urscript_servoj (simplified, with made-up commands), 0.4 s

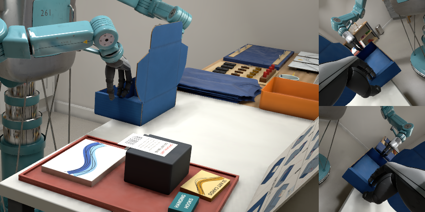R joints 57 39 -54 97 85 -72 -43, 472 -132 888, 0 -1 -100, 7 100 -1, 29, tips 16 24 124, 21 69 125, 4 68 124. L joints 70 42 -71 91 98 -65 -51, 484 137 889, 0 1 -100, 1 100 1, 29, tips 15 -25 125, 21 -68 126, 4 -69 125. Torso joints 302. Base. Camera 1071 -1217 1281, -37 87 -32, 90 42 9
right: servoj([0.9903, 0.6876, -0.9454, 1.6854, 1.4764, -1.2510, -0.7493])
right: rq_move(177)
right: set_thumb([0.016, 0.024, 0.124])
right: set_index([0.021, 0.069, 0.125])
right: set_middle([0.004, 0.068, 0.124])
left: servoj([1.2192, 0.7263, -1.2479, 1.5809, 1.7026, -1.1273, -0.8955])
left: rq_move(178)
left: set_thumb([0.015, -0.025, 0.125])
left: set_index([0.021, -0.068, 0.126])
left: set_middle([0.004, -0.069, 0.125])
set_torso([0.302])
set_base([0.000, 0.000, 0.0000])

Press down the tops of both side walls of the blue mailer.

right: servoj([0.9666, 0.6742, -0.9565, 1.6441, 1.4631, -1.2299, -0.7866])
right: rq_move(174)
right: set_thumb([0.015, 0.023, 0.124])
right: set_index([0.021, 0.068, 0.126])
right: set_middle([0.004, 0.070, 0.126])
left: servoj([1.1900, 0.7111, -1.2517, 1.5439, 1.6962, -1.1075, -0.9306])
left: rq_move(176)
left: set_thumb([0.015, -0.024, 0.124])
left: set_index([0.021, -0.069, 0.126])
set_torso([0.301])
set_base([0.000, 0.000, 0.0001])
